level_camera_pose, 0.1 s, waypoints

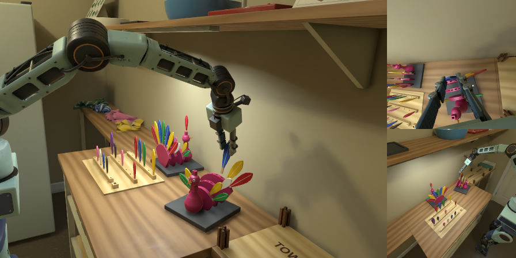R 127 341 992, 18 85 50, 70 24 -67, 30. Base. Camera 1436, 1 27 96, 100 -3 0
R532585498518585550570524433030 B500500500

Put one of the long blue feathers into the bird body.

R532586498518585550570524433000
